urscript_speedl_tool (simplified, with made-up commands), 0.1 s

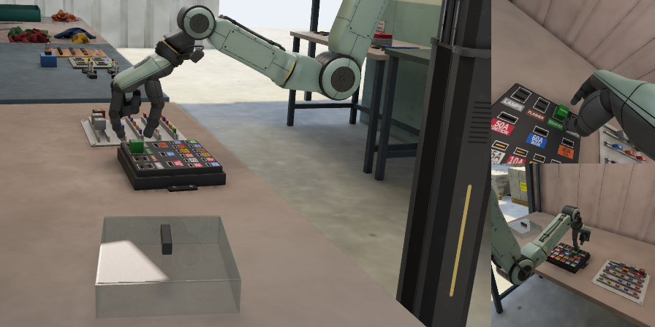R -216 337 1292, -2 100 0, -97 -2 -25, 22, tips 19 28 148, 20 84 150, 8 55 79, -13 50 70. Base. Camera 1269, 2 29 96, 100 -6 0

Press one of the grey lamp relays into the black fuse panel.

speedl(in_tool([-0.213, 0.056, -0.020, 0.00, 0.00, 0.00]), a=5)
rq_move(197)
set_thumb([0.009, 0.011, 0.000])
set_index([-0.001, -0.013, 0.005])
set_middle([0.000, 0.000, 0.000])
set_ring([0.000, 0.000, 0.011])
set_base([0.000, 0.000, 0.00])
